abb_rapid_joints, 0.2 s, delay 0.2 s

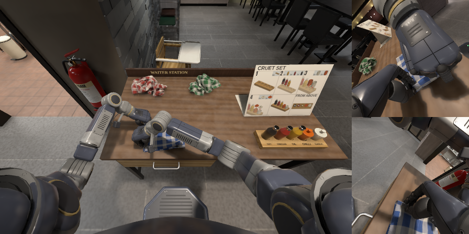R joints -4 39 -63 78 48 -63 -22, 375 171 829, 0 0 -100, 9 100 0, 0, tips 14 36 125, 25 49 125, 6 52 127, -10 43 56, -22 42 51. L joints 44 39 -57 75 68 -88 -74, 481 172 828, 0 0 -100, -6 100 0, 0, tips 16 -37 124, 23 -52 125, 6 -51 125, -10 -43 56, -22 -42 51. Torso joints 601. Base. Head 0 54. Camera 106 1 1452, 58 0 -81, 0 -100 0
T_ROB_R: MoveAbsJ [-3.6,39.3,-62.8,78.5,47.7,-62.8,-22.4], vmax, fine, tool0;
T_ROB_R: g_MoveTo 0.0;
T_ROB_R: Set_thumb [14.5,36.0,125.2];
T_ROB_R: Set_index [25.2,48.9,125.3];
T_ROB_R: Set_middle [6.3,52.0,126.5];
T_ROB_R: Set_ring [-10.1,43.1,55.9];
T_ROB_R: Set_little [-21.8,41.7,50.6];
T_ROB_L: MoveAbsJ [44.2,39.1,-56.7,74.8,67.6,-87.8,-74.4], vmax, fine, tool0;
T_ROB_L: g_MoveTo 0.0;
T_ROB_L: Set_thumb [16.1,-37.2,124.1];
T_ROB_L: Set_index [23.0,-52.2,124.8];
T_ROB_L: Set_middle [5.5,-50.7,124.9];
T_ROB_L: Set_ring [-10.1,-42.9,55.9];
T_ROB_L: Set_little [-21.8,-41.7,51.0];
Set_torso [600.5];
Set_base [0.0,0.0,0.0];
Set_head [0.0,54.4];

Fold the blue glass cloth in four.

T_ROB_R: MoveAbsJ [-3.9,39.2,-62.7,78.3,47.7,-62.5,-22.5], vmax, fine, tool0;
T_ROB_R: g_MoveTo 10.1;
T_ROB_R: Set_thumb [15.5,30.0,123.1];
T_ROB_R: Set_index [24.6,64.3,125.4];
T_ROB_R: Set_middle [6.3,66.6,124.9];
T_ROB_R: Set_ring [-10.1,40.9,61.6];
T_ROB_R: Set_little [-20.8,40.1,55.7];
T_ROB_L: MoveAbsJ [44.1,39.2,-56.7,74.7,67.5,-87.6,-74.5], vmax, fine, tool0;
T_ROB_L: g_MoveTo 12.5;
T_ROB_L: Set_thumb [15.8,-29.7,123.2];
T_ROB_L: Set_index [23.1,-65.8,124.7];
T_ROB_L: Set_middle [6.4,-66.8,124.5];
T_ROB_L: Set_ring [-10.0,-40.7,61.6];
T_ROB_L: Set_little [-21.4,-39.5,55.6];
